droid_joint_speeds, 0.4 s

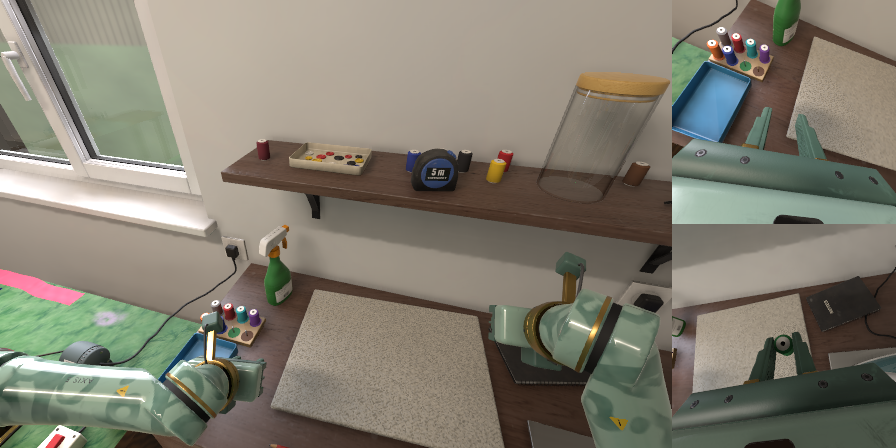R joints 28 8 -23 121 142 126 -24, 505 -139 1070, 65 9 -75, 13 -99 -1, 24. L joints 34 65 -74 136 31 -94 -61, 377 283 946, 66 14 -74, 21 -98 -1, 34. Torso joints 420. Base. Head 18 34. Camera 124 28 1476, 79 26 -56, 31 -95 0

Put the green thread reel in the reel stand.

[-0.11, -0.27, -0.07, -0.31, 0.05, -0.49, 0.12, 0.84, 0.00, 0.00, 0.00, 0.00, 0.00, 0.00, 0.00, 0.69, 0.001, 0.000, 0.000, 0.000, 0.00, 0.00]
